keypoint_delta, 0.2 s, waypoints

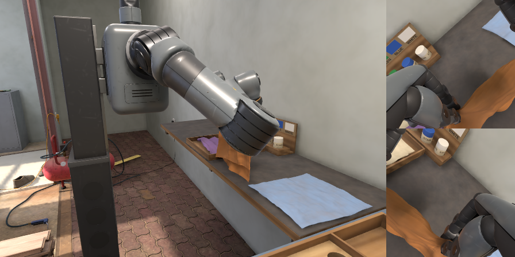R 213 266 841, -24 96 -10, 86 26 45, 0, tips 16 35 122, 24 48 124, 6 47 123, -14 43 56. L 148 268 1001, -23 97 -11, -93 -25 -27, 0, tips 17 -39 125, 24 -52 125, 6 -50 125, -14 -43 56. Base. Camera 1218, 0 25 97, 100 1 0

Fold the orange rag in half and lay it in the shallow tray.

R514509505498500499498500499t505531486i499482491m500487492r500500500 L514509506499499498499499498t503475490i499513495m500510494r500500500
